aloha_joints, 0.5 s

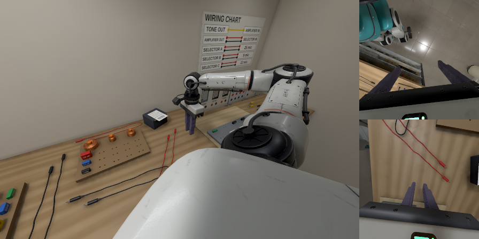R joints 62 110 -68 113 -83 83 -52, 272 -540 949, 0 0 -100, 82 -57 0, 26. L joints 144 77 -102 125 125 -115 55, 270 331 1143, 0 0 -100, 0 100 0, 128. Torso joints 369. Base. Head -64 35. Camera 108 -79 1356, 36 -74 -57, -90 -44 0
[2.512, 1.349, -1.773, 2.188, 2.190, -2.016, 0.962, 1.00, 1.085, 1.927, -1.180, 1.964, -1.446, 1.443, -0.904, 0.20, 0.369, 0.000, 0.000, 0.000, -1.121, 0.607]

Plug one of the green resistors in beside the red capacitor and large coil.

[2.511, 1.350, -1.773, 2.190, 2.189, -2.015, 0.963, 1.00, 1.124, 2.123, -1.341, 1.780, -1.378, 1.373, -1.301, 0.20, 0.369, 0.000, 0.000, 0.000, -1.119, 0.607]
